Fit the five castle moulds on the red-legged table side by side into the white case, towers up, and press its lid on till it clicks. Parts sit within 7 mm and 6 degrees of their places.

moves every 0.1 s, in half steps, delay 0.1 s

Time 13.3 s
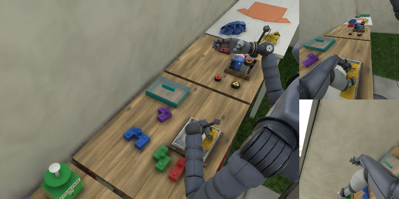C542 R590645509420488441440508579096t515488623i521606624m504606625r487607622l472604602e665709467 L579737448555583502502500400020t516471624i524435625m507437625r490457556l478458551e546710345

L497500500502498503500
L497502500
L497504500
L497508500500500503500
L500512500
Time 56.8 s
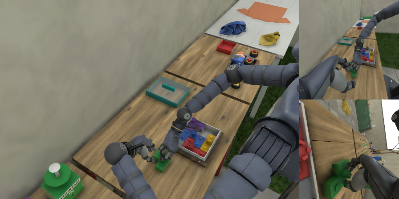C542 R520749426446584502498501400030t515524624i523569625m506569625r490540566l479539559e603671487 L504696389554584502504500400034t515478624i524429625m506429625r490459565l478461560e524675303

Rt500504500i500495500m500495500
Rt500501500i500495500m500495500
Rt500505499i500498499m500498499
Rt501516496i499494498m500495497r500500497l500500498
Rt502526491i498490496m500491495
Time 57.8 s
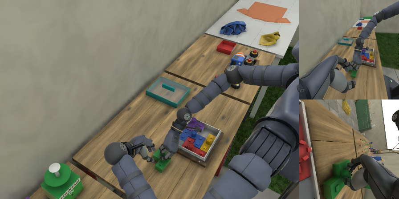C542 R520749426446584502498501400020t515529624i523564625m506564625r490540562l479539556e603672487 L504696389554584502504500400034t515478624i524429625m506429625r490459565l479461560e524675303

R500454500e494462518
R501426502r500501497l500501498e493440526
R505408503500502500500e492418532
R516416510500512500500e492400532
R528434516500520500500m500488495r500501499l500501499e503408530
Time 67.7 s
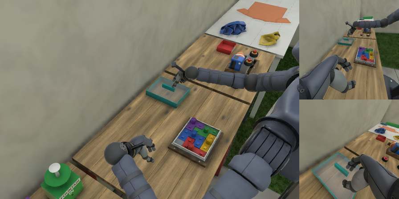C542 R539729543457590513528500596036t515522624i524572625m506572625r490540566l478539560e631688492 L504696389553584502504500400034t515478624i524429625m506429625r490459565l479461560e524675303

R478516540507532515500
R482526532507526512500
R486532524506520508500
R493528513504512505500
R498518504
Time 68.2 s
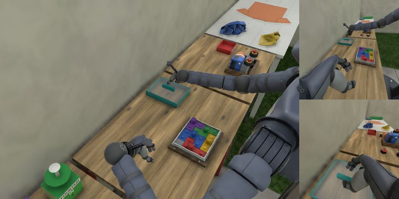C542 R534733553452583529551500586036t515522624i524572625m506572625r490540566l478539560e618686487 L504696389553584502504500400034t515478624i524429625m506429625r490459565l478461560e524675303

R501508502
hold
hold
hold
R500510500
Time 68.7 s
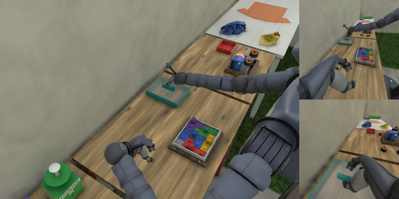C542 R533737554452582531554500584036t515522624i524572625m506572625r490540566l478539560e616686486 L504696389553584502504500400034t515478624i524429625m506429625r490459565l479461560e524675303

R503520500501500502500t500504500i500496500m500496500
R502528499i500498500m500498500
R500532500t500511498i500495499m500495499r500500498l501500498
R500530500t500502500i500499500m500499500r500500501l501500500
R500526500t500507498i500495499m500496499r500500499l500500499
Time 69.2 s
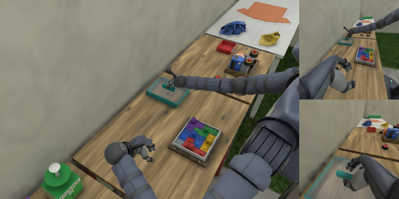C542 R533743554451581532554500584024t515529624i524568625m506568625r490540565l479539559e615687484 L504696389553584502504500400034t515478624i524429625m506429625r490459565l479461560e524675303

R500518500t500499501i500498501m500498501r500500501l500500501
R500510500t500501501i500496501m500496501
Rt500500501i500496500m500496500
R500504500t500503501i500494500m500495500
Rt500504500i500494500m500495500
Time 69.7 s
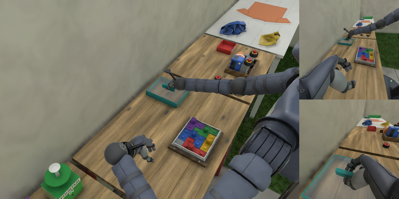C542 R533747554451581532554500584019t515530624i524564626m506564625r490540566l479539559e612686483 L504696389553584502504500400034t515478624i524429625m506429625r490459565l478461560e524675303

Rt500505500i500499500m500498500
Rt500505499i500501499m500501499
Rt500506498i499494498m500496498
Rt501514495i498489497m500492497r500501498l500500498
Rt502521492i498485496m499488495r500500497l501500497
Rt502522491m499489495r500500497
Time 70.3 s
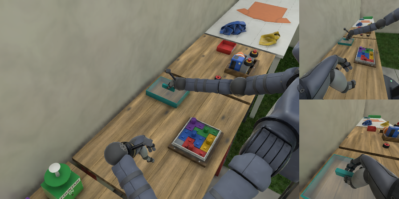C542 R533747554451581532554499584012t515534624i524561626m506561625r490540565l479539559e612686483 L504696389553584502503500400034t515478624i524429625m506429625r490459565l479461560e524675303

Rr500500497l501501497
R502500499m500490496r500500497
R502480499r500500497l500500498e514498514
R502456499t502519493i498489496m500492497r500501497l500500498
R506430485500492500500t502516495i498491497l500500498
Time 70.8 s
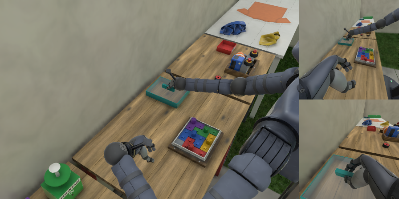C542 R534746554451582532554500584010t515534624i524559626m507560625r490540560l479540555e614686484 L504696389554584502504500400034t515478624i524429625m506429625r490459565l479461560e524675303

R516418462500482500500r500501497l500501498
R524426443500472500500t503519493i498490496m499491496l500501498
R528446429498464501500t504522492i498489496m499490496r500501498
R529468424498462501500t504523491i497488495m499490495l500501499e592512520
R529482424501462502500m499489495r499501499e584506516
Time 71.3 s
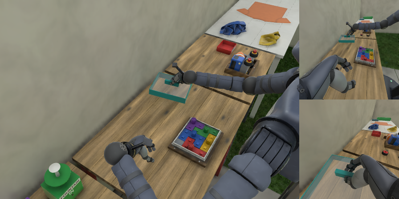C542 R537729544447582524540500591011t515534624i524559626m507560625r490542557l478541552e633691490 L504696389554584502504500400034t515478624i524429625m506429625r490459565l479461560e524675303

R528492422500462500500e577504511
R529498421500462500500e573500509
R529500421500462500500
R528500422498460501500
R527498425498460501500
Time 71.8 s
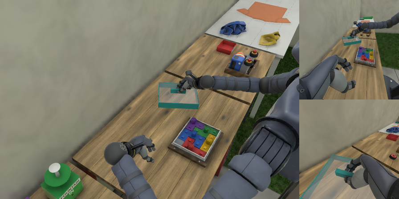C542 R545726520442581502503499600010t515534624i523559625m506560625r489542556l478542551e654691493 L504696389554584502503500400034t515478624i524429625m506429625r490459565l479461560e524675303

R527498425500462500500
R528500422500462500500e549480510
R528498422500462500500e544476511
R528498422500462500500e540478509
R526498423498462501500e535478508
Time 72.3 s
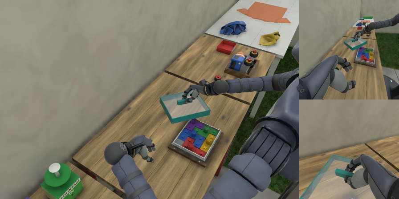C542 R552726500444581483470499596010t515534624i523559625m506560625r489542556l478542551e668687495 L504696389554584502504500400034t515478624i524429625m506429625r490459565l479461560e524675303

R526500423498462501500e532478508
R526500423500462500500e526478507
R526498423500464500500e519480508
R526500423500464500500
R525506425500462500500
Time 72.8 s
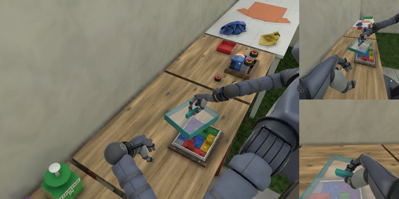C542 R560726478454581465439499579010t515534624i523559625m506560625r489542556l478542551e676682497 L504696389554584502503500400034t515478624i524429625m506429625r490459565l478461560e524675303

R524512427500464500500
R520522441498470501500
R515532458497478500500
R508528478499488498500
R501518492
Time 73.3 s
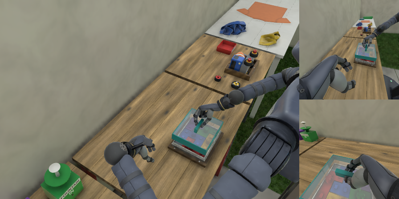C542 R567731458467581451417499555010t515534624i523559625m506560625r489542556l478542551e678681497 L504696389554584502504500400034t515478624i524429625m506429625r490459565l479461560e524675303

R500510497
hold
R501498502
hold
hold
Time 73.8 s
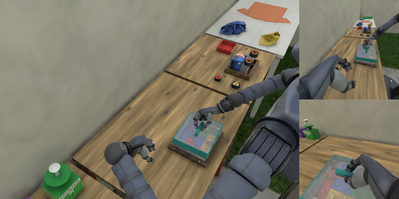C542 R567734457468581451416500554010t515534624i523559625m506560625r489542556l478542551e678682497 L504696389554584502504500400034t515478624i524429625m506429625r490459565l479461560e524675303

hold
R498498501501502502500
R500500503503506500500
R501502502503506500500
R501502502
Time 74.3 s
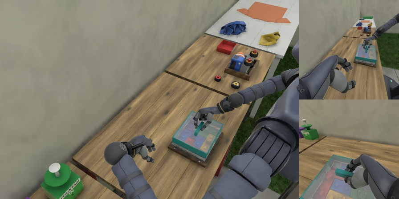C542 R567734458467582452417499555010t515534624i523559625m506560625r489542556l478542551e678682496 L504696389554584502504500400034t515478624i524429625m506429625r490459565l478461560e524675303

R500506500
R500510500
R500512500
R500512500
R502510499
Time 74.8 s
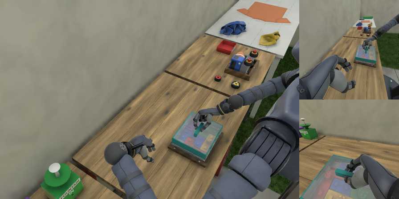C542 R567736458466582453417498556010t515534624i523559625m506560625r489542556l478542551e678684495 L504696389554584502504500400034t515478624i524429625m506429625r490459565l479461560e524675303

R502508499
R500504500
hold
R501502502i499488496r500501500
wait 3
R500504500
R500510500
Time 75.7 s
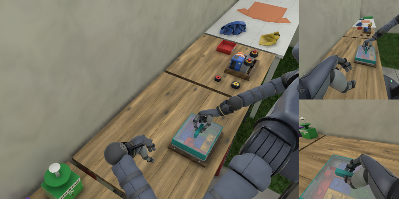C542 R567738458466582453417498556010t516534624i525559626m506560625r490543556l478542551e678685494 L504696389553584502504500400034t515478624i524429625m506429625r490459565l479461560e524675303

R500516500
R500522500
R500528500
R500534500
R500538500
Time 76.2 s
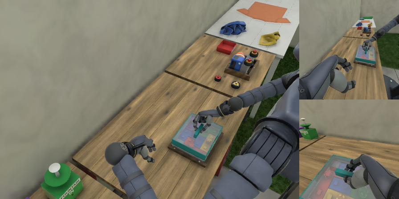C542 R567739458465581453417497556010t517534624i525559626m506559625r490543556l478542551e678685493 L505696388553585502503501400034t515478624i524429625m506429625r490459565l479461560e524675303

R500542500
R500544500e495512491
Re495512491
R502544499
hold
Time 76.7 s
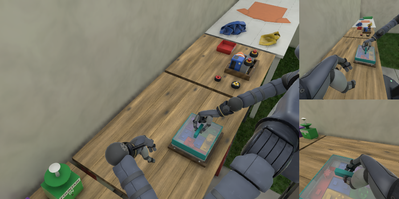C542 R567739458465582454417496555010t518533624i525558625m506558624r490544555l478542551e678685494 L505696388553585502503501400034t515478624i524429625m506429625r490459565l479461560e524675303

hold
R500536497
R500530497
R500520497
R500510497
R499504498
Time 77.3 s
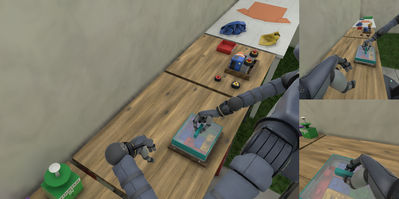C542 R567739458466582454417496556010t518533624i525558625m506558624r490544555l478542551e678685494 L505696388553585502504501400034t515478624i524429625m506429625r490459565l479461560e524675303

R499498498
R499494498
R499492498
hold
R500492500
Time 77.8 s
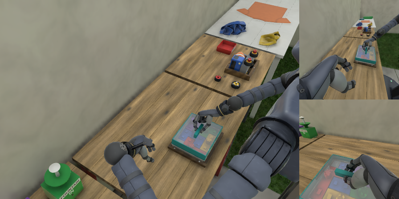C542 R567739458467582453417499556011t516533624i524559626m506559625r490543556l478542551e678685494 L504696389554584502504500400034t515478624i524429625m506429625r490459565l479461560e524675303

hold
hold
hold
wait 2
R500498500t502517494i498491496m500492496
R500502500t501506499i499497499m500497499
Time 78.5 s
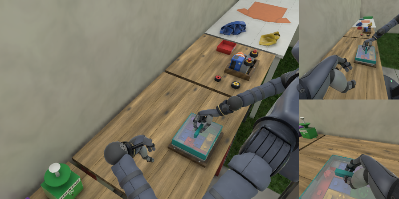C542 R567738458467582453417498556011t516533624i524559626m506559625r490543556l478542551e678685494 L504696389554584502504500400034t515478624i524429625m506429625r490459565l479461560e524675303

Rt500499500i500501500m500501500
Rt500498500i500502500m500502500
Rt500497500i500503500m500503500
R502498499t500497500i500504500m500504500
R503480500t500496500i500506500m500505500r500498503l501498504
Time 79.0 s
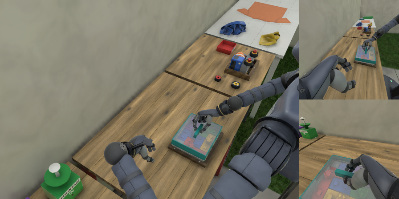C542 R567738458466582453417498556015t516531624i524561626m506561625r490543556l478542551e678685494 L504696389554584502503500400034t515478624i524429625m506429625r490459565l479461560e524675303

R501458502500502500500t499498500r500499503l500499503
R493434508500506500500t499491500i500511500m500510500r500498506l501498505e495476522
R488416517500510500500t499483500i500517500m500517500r500499503l500500503
R475416533500518500500t500484500i500516500m500516500r500500502l500500503
R463428547499528498500r500500502l500500502
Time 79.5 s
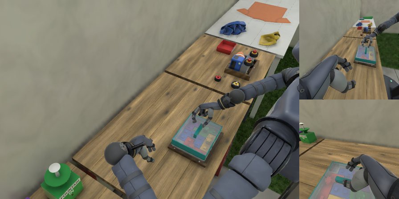C542 R566727459465582455419498559033t515523625i524571626m506571625r490541561l478540556e677680498 L504696389554584502504500400034t515478624i524429625m506429625r490459565l479461560e524675303

R456448555499534498500
R453466557499534498500r500500502l501500501
R450484560500536500500t500499500r500500502l501500501e452520497
R451496561500536500500r500500502l501500501
R453500560500536500500
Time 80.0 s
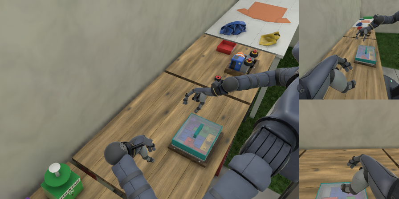C542 R553712475453582467441499581060t515510624i524584626m506584625r490541564l478540558e666683499 L504696389553584502504500400034t515478624i524429625m506429625r490459565l479461560e524675303

R456500555500534500500r500499501
R463500544500528500500r500499501
R472500535500520500500
R483500521500514500500
R491500512
